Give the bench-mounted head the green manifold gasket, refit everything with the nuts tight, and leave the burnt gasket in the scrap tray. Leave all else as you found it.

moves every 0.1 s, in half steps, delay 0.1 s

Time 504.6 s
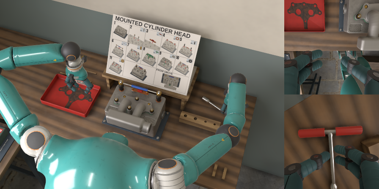C555 R599865484501600499430500428008t500488641i512513644m488513644e577803413 L429804472500600500591500459037t500528645i512474647m488474646e356746454

R484430473m500509503
R474432460e543476448
R467430449e544474442
R463434444e537476441
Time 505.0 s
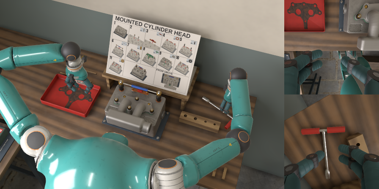C555 R594850476501600499430500428027t500477645i512521646m488521646e585799403 L429804472500600500591500459037t500528645i512474647m488474646e356746454

R464432446501500502500e529476448
R470448454e520480461
R479462469
R487482483
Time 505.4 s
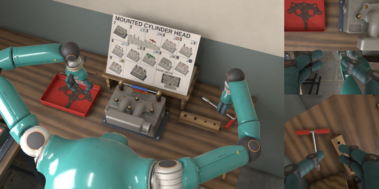C555 R587838466501600500430500428027t500477645i512521646m488522647e590794394 L429804472500600500591500459037t500528645i512474647m488474646e356746454

hold
hold
hold
hold
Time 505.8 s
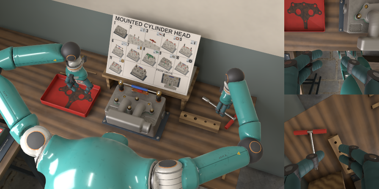C555 R587837466500600499430500428027t500477645i512521646m488522647e591794393 L429804472500600500591500459037t500528645i512474647m488474646e356746454

hold
hold
hold
hold
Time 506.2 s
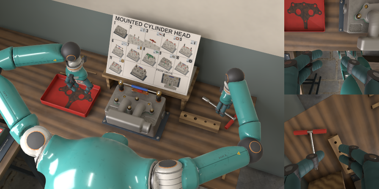C555 R587837466500600499430500428027t500477645i512521646m488522647e591794393 L429804472500600500591500459037t500528645i512474647m488474646e356746454

hold
hold
hold
hold
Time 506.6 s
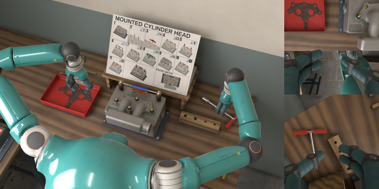C555 R587837466500600499430500428027t500477645i512521646m488522647e591794393 L429804472500600500591500459037t500528645i512474647m488474646e356746454

done
